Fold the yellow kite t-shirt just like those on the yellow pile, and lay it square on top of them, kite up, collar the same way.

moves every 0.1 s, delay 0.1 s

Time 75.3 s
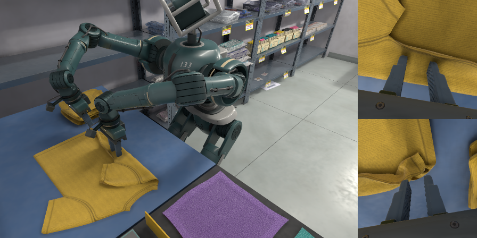C534 R412642444519597517432500574021e405572507 L443655415500600500432500573030e509576389

R510501497497500502500
R513501496496500504500
R514502495496500505500
R514503494496499505496
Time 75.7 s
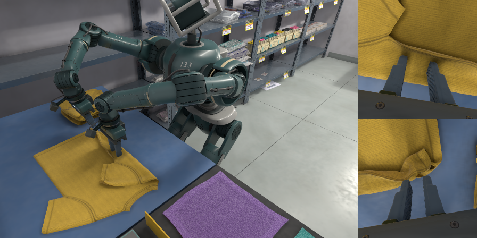C534 R415643443516598514433500574018e406571507 L443655415500600500432500573030e509576389

R513504495495499504500
R511504496495500504500e504492500
R510504496495500505500
R509506495496500505500
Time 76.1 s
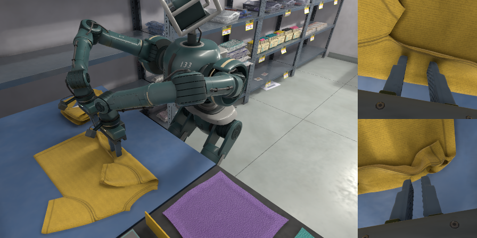C534 R421644441509599507432501573014e407568507 L443655415500600500432500573030e509576389

R507511495497500504500
R506515496497500504500
R504517498497500503500
R501516499498500502500
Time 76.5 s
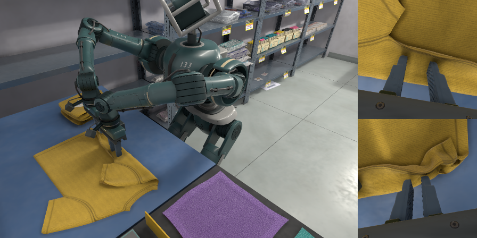C534 R424649439502600502432500573014e408567506 L443655415500600500432500573030e509576389

R498512500
R498508501
R499504501500500500497
hold
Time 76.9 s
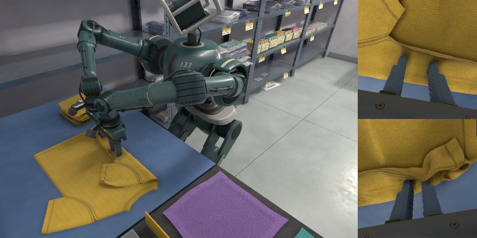C534 R424654439500600500432500573014e408568505 L443655415500600500432500573030e509576389

hold
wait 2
R498500500
R496500502
R494500504
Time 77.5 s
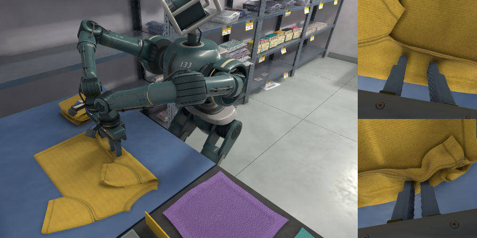C534 R424654439500600500432500573011e408569505 L443655415500600500432500573030e509576389

R492500505
R491500505
R491501506
R491501506
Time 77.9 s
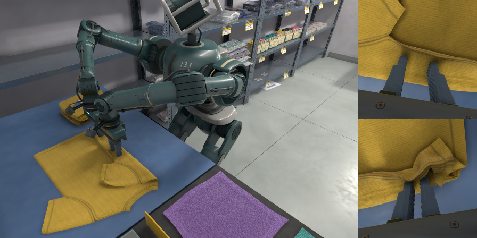C534 R421654441500600500432500573011e406569507 L443655415500600500432500573030e509576389

R491501505
R491500505499500500500e494507509
R491500506e493509510
R493501505
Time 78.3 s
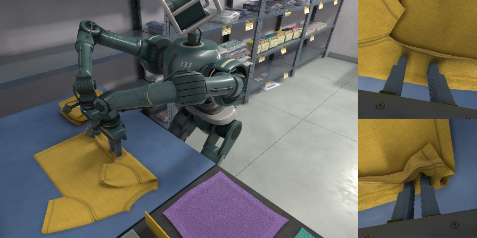C534 R417654443500600500432501573011e405570511 L443655415500600500432499573030e509576389

R495501503
hold
hold
hold
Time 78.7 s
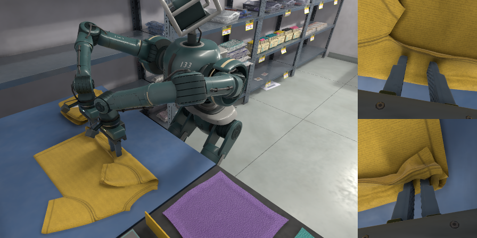C534 R415654444500600499432501573011e403572513 L443655415500600500432500573030e509576389

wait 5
R499500501
R497500503
R495500505
R495501506
R495501507501500500500
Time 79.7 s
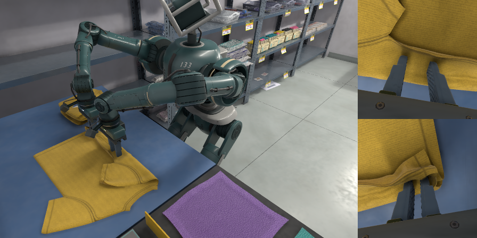C534 R414654446500600499432501573011e403572514 L443655415500600500432500573030e509576389

R494500507
R494500507
R494500507
R495500505
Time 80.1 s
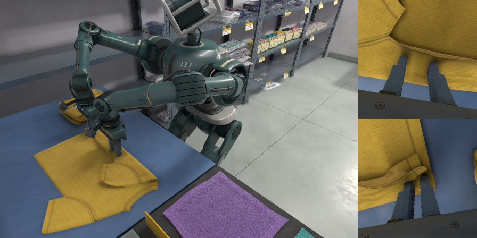C534 R411654449500600500432500573011e402572517 L443655415500600500432500573030e509576389

R497500504
R498500502
hold
hold
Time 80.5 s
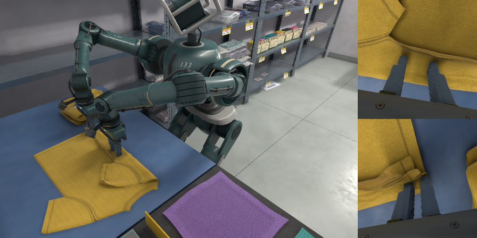C534 R410654450500600500432500573011e401573519 L443655415500600500432500573030e509576389

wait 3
R500500501
R498500503
R496500505
R494500507
R493500509e496506512
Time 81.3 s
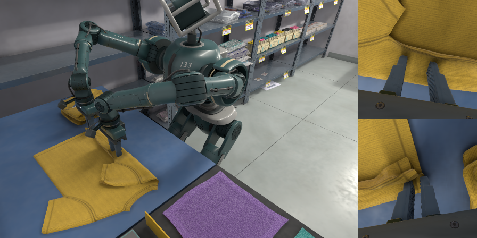C534 R409654451500600500432500573011e401573520 L443655415500600500432500573030e509576389

R493500510500501501500e495508513
R494500508
R495500506500500500500
R495499504501500499500 L500503500
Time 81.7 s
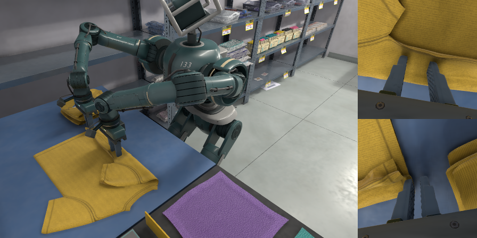C534 R407654455499600500433500574011e400575525 L443655415500600500432500573030e509576389

R496498503502500498500
R498496501502500497500 L500502500
R499494501502500497500
R498492501503500497500
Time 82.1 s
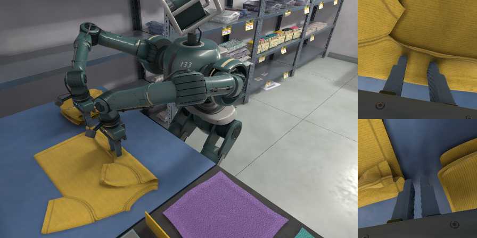C534 R405653456502600502433500574011e399575526 L443655415500600500432500573030e509576389

R498491501503500497500
R499490500503500497500
R499488500503500497500
R499488500502500498500
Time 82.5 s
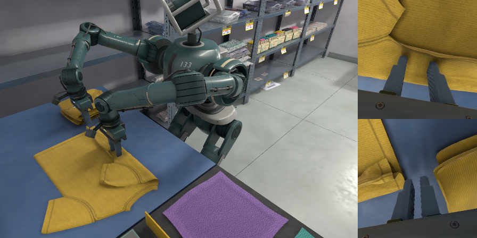C534 R405649457506600506433500574011e399575525 L443655415500600500432500573030e509576389

R499490500502500498500
R499493500
R500496499501500499500
hold
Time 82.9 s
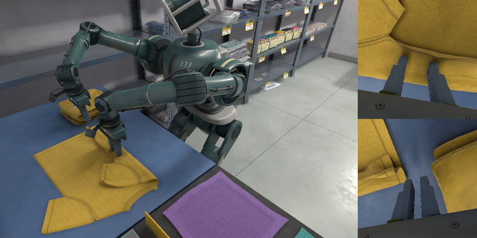C534 R404645457509599509433500574011e400574525 L443655415500600500432500573030e509576389

hold
R500500500
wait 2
R501500499500500500503
R503500498500500500506
R506501496499500501500
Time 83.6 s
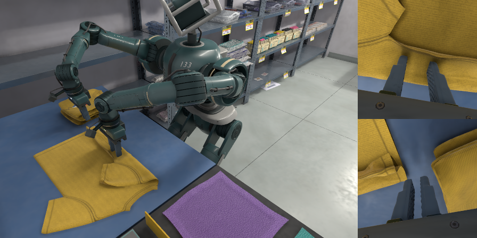C534 R404644456510599509433500574014e400574524 L443655415500600500432500573030e509576389

R509501495498500502505
R511501493498500502500e503494496
R512501492498499502505
R511502491498499502500
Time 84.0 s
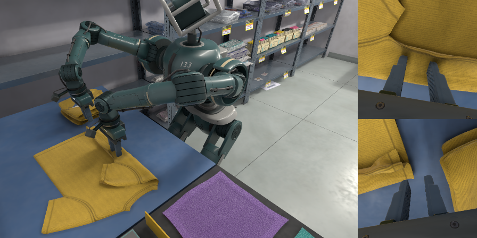C534 R408645454507599507433500574022e401573523 L443655415500600500432500573030e509576389

R510502491497500502504
R510504491497500502500
R510507491498500503503
R509510491498500503500
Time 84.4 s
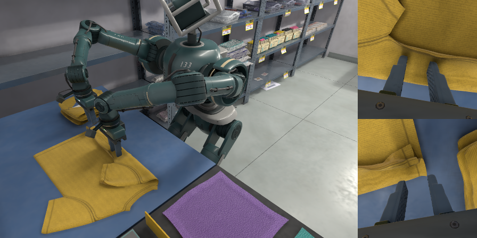C534 R413646451504600504432500573031e401572521 L443655415500600500432500573030e509576389

R507512491498500502500
R503512491
R499510491499500501500
R494507490
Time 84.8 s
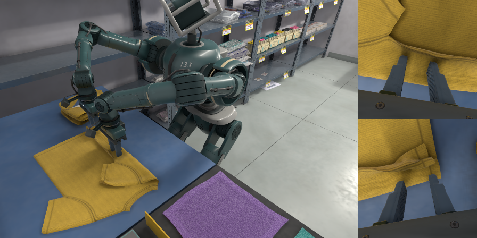C534 R416650447501600501432500573034e402573516 L443655415500600500432500573030e509576389

R490506490499500501503
R488505490
R488503491500500500500e502501492
R490502491500500500497
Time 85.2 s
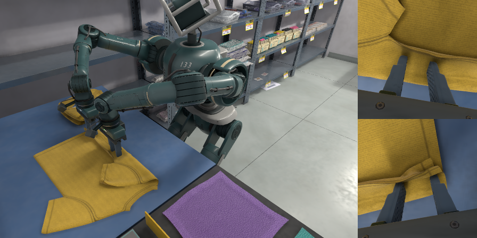C534 R412653443500600500432500574037e402575513 L443655415500600500432500573030e509576389

R492502492
R494501495500500500490
R496500497
R498500498500500500510
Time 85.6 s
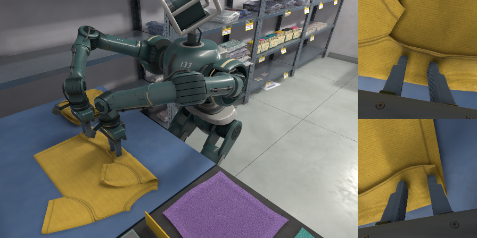C534 R409653440500600500432500574026e402576511 L443655415500600500432500573030e509576389

hold
hold
hold
hold
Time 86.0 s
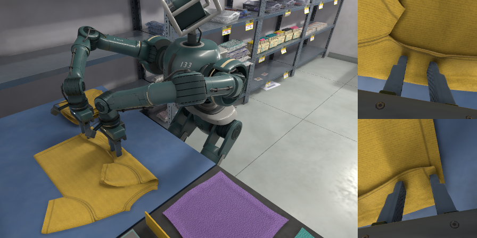C534 R408653439500600500432500574036e403576510 L443655415500600500432500573030e509576389

hold
R501501501
R503501503
R504500504
R504500504
R504501505
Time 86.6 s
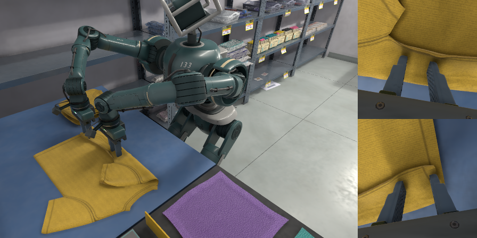C534 R409653440500600500432500574036e402576511 L443655415500600500432500573030e509576389

R504501505
R504501504
R503501503
hold
